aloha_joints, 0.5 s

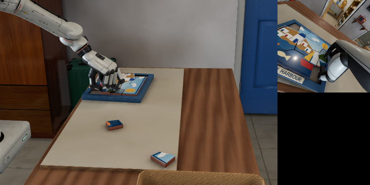R joints -50 6 118 -58 48 75, 486 352 41, -1 4 -100, 99 -10 -2, 23, tips 24 36 155, 24 95 157, 9 64 89, -15 61 79, -31 60 72. Torso joints 385. Base. Camera 857 -1289 697, -13 92 -37, 99 13 -3
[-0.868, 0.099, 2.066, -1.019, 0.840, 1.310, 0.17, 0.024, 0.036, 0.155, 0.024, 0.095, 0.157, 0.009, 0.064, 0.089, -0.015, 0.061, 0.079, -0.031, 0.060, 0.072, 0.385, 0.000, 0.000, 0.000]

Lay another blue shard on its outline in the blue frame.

[-0.868, 0.099, 2.066, -1.018, 0.841, 1.310, 0.21, 0.024, 0.031, 0.156, 0.024, 0.098, 0.157, 0.009, 0.064, 0.089, -0.015, 0.061, 0.079, -0.030, 0.059, 0.073, 0.385, 0.000, 0.000, 0.000]
